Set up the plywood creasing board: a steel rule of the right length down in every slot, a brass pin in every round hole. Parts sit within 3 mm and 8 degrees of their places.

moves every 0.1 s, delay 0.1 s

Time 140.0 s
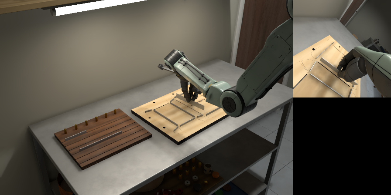C531 R552687558503600491576504565000t520547648i531564650m508563650r487552567e578637469

R500505498496498504500
R501506498498499502500
R500506499500500501500
R500504500500502500500
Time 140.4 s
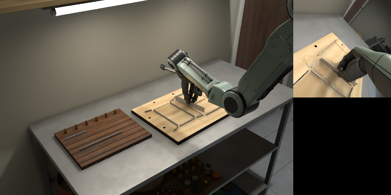C531 R551689557499599488574509567000t520547648i531564650m508563650r487552567e580637469

R501501501500504500500
R501500501500504500500
R501500501500504500500
R501500500500505500500
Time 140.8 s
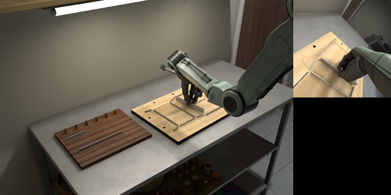C531 R552690558498599488578509562000t520547648i531564650m508563650r487552567e579637470

hold
R498500500501498498500
R496501499503494496500
R496503499505494497500
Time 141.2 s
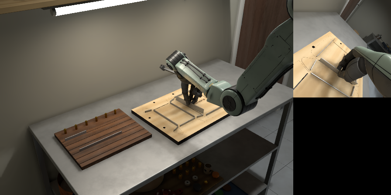C531 R551690558501599490577505563000t520547648i531564650m508563650r487552567e578637470

R497504500507497499500
R499505499507500501500
R501505498506500503500
R501503499503500503500
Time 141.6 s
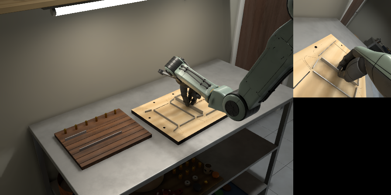C531 R551692557501600500576500565000t519547648i531564650m508563650r487552567e580639465

hold
hold
R500502500t501508498i499497499m500496498
R500503499t500503499i500499499m500499499
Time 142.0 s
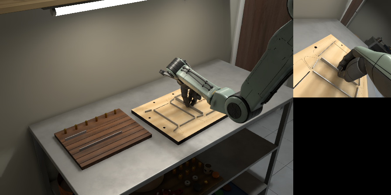C531 R551693557500600500576500565000t519547648i531564650m508563650r487552567e581639464

Rt500499500i500501500m500501500
R500501500
Rt500499500i500501500m500501500
Rt500499500
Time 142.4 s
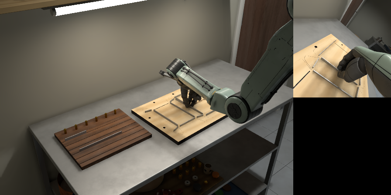C531 R551693557500600500576500565000t519546648i531566650m508565650r487552567e581639464

Rt500496500i500503500m500503500
Rt500492500i500507500m500510500r500498503
Rt500490500m500508500r500497507
Rt500491500r500497508
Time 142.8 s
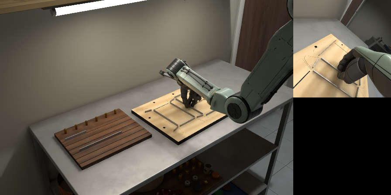C531 R551693557500600500576500565013t519539648i531571650m508572650r487550571e581639464

Rt500493500r500499507
Ri500501500r500500505
R500499500t500501500r500500504
R500492500t501507499i499498499m500498499r500500501
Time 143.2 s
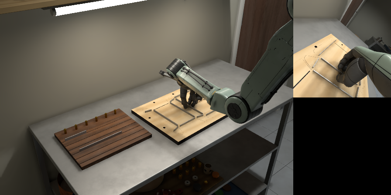C531 R551693557500600500576500565021t519533648i531573650m508573650r487549579e581639464

R498484499500499500500t501512498i499496499m500496498r500500497
R490479493500496500500t501512498i499495499m499495498
R481479486500491500500t499498501i501502501m500502501r500500502
R470486479500486499500t499495502i501503501m500503502
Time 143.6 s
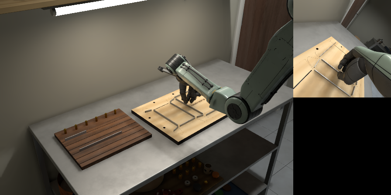C531 R546685554499600500571500570006t520545647i530569649m508570648r487549577e581640462

R461494473500483500500i501504501m500504502
R455498469500480500500r500500501
R452500467499478500500m500501500
R450501466499478500500
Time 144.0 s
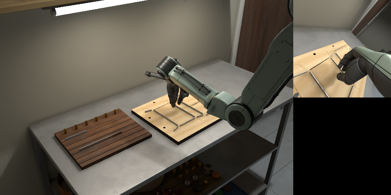C531 R527683542501600500547499588015t519539649i531573650m508573650r487549580e579641455

R449501466500478501500
R449500466500477501500
R450500466499477501500
R450500465499477501500
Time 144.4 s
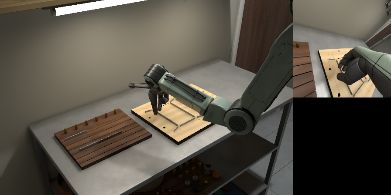C531 R504684527501600501514499599016t519539649i531573650m508573650r487549580e576641451

R450500465499478501500
R449500466499478501500
R449500466499477501500
R450500466499477501500
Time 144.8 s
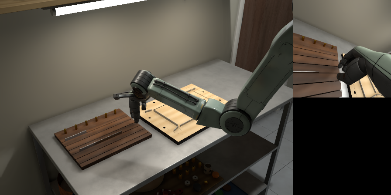C531 R482684512501600500480500598016t519539649i531573650m508573650r487549580e569640448

R450500467500478501500
R454500469500479501500
R459500472499481501500
R465503477499485502500
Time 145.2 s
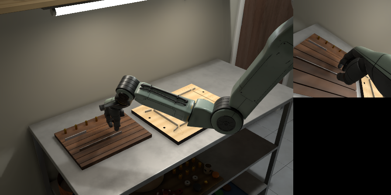C531 R461684499501600501450500587016t519539649i531573650m508573650r487549580e561636447

R472506481499488501500
R482510488499492501500
R491513494499496501500
R497509499500498501500
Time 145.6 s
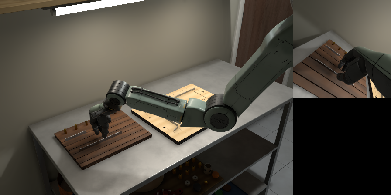C531 R453688493501600500440501580016t519539649i531573650m508573650r487549580e557634447

hold
hold
R500500500
hold
hold
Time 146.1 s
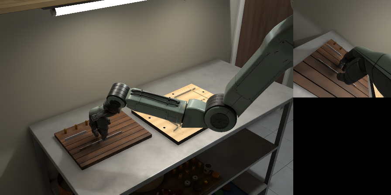C531 R452689493500600500439500579016t519539649i531573650m508573650r487549580e557635447

hold
R500505500t500503500i500497500m500496500
R500510500t500505500i500495500m500495500
R500512500m500495500
R499510500t500504500i500495500m500495500
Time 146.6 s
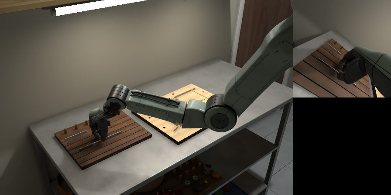C531 R452692493500600500439500579008t519542649i531570650m508570650r487549580e557634447

R499506500t500504500i500495500m500495500
Rt500504500i500495500m500495500
Rt500505500i500495500m500496500
Rt500502499i499499499m500499499
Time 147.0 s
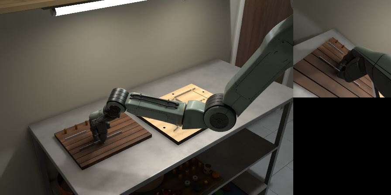C531 R452694493500600500439500579000t519545649i531565650m508564650r487549580e556634447

Rt501507497i499497498m500497497r500500498
Rt501511496i498496498m500496497r500500496
R500499500
R500498500i499495498r500500496
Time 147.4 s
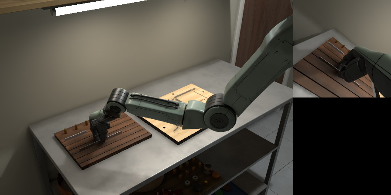C531 R452694493500600500439500579000t519547648i531564650m508564649r487549577e557634447

R500496500m499495498r500500497
R500493500t501510497r500500497
R500490500r500501497
R500489500
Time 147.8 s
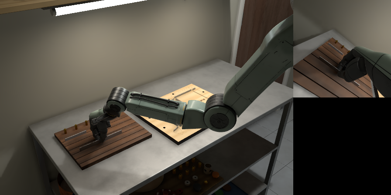C531 R452692493500600500439500579000t519547648i531564649m508563649r487549573e557634447

R500488500r500501497
R500489500
Rr500501497
R500498500
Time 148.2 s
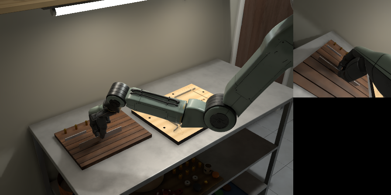C531 R452687493500600500439500579000t519547648i531564649m508564650r487550570e557634447

hold
Rr500501499
R501498501
R503492502500501500500
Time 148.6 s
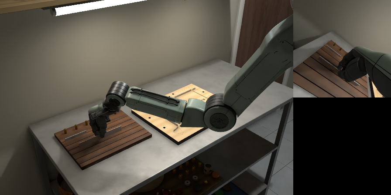C531 R452687493500600500439500579000t519547648i531564649m508564650r487551568e557634447

R507487504500503500500
R515486511500505500500
R524489518500508500500
R533494524500512499500
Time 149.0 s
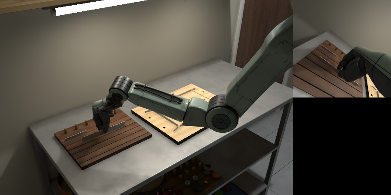C531 R459681497500600500445499584000t519547648i531564649m508564650r487552567e560636447

R540499529500514499500
R545500533500516499500
R549500536500518498500
R551500537501518498500
